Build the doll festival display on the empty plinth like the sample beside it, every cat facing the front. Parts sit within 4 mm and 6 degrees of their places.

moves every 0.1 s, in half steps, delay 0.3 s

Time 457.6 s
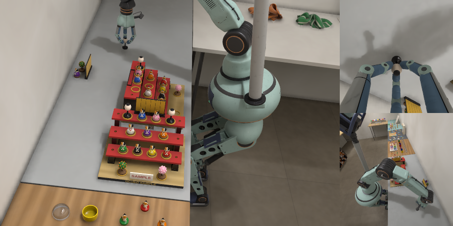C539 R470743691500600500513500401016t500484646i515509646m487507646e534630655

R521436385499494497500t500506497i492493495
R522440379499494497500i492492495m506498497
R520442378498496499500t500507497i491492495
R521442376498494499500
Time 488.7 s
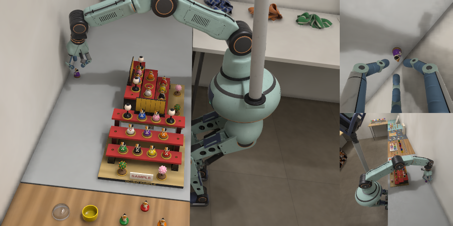C539 R421746629487596527401485506037t500474646i523513646m477513646e511660622

R500534500t500498501i503502501m497502501
R500524500m497502501
R500516500
R500508500i502501501
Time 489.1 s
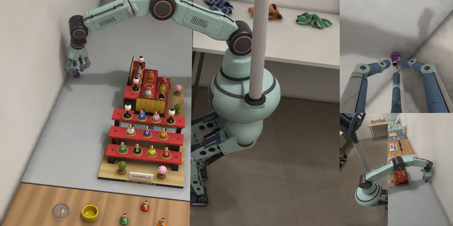C539 R420754629487596527401485507027t500477646i518510645m482510645e509664622

R500504500
R500502500
hold
hold
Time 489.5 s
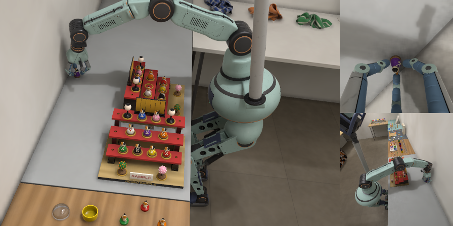C539 R420756629487596527401485507034t500475647i522513646m478513646e509665622

Rt500512500i490494500m510494500
hold
Rt500508500i493496500m507496500
Rt500503498i494497497m505497497
Rt500508495i489493493m510494494
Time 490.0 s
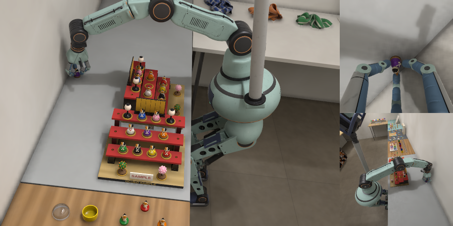C539 R420756629487596527401485507020t500483647i516509647m484509647e509665622

Rt500510494i486492491m513493492
R502496501t500508496i491494495m509495495
R503486499
R508470497501494498500
